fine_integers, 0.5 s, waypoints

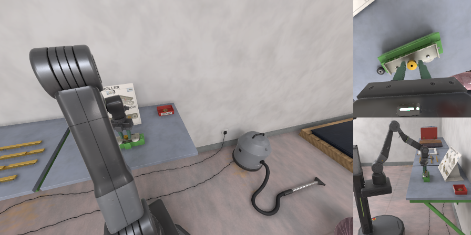R 532 -94 941, -1 0 -100, -57 -82 1, 34. Base. Camera -95 -47 1503, 67 -43 -60, -54 -84 0
53237,-9422,94149,29939,-9310,-99,3411,0,0,0

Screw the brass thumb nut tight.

53241,-9418,94145,29889,-9456,-112,11,7,0,1
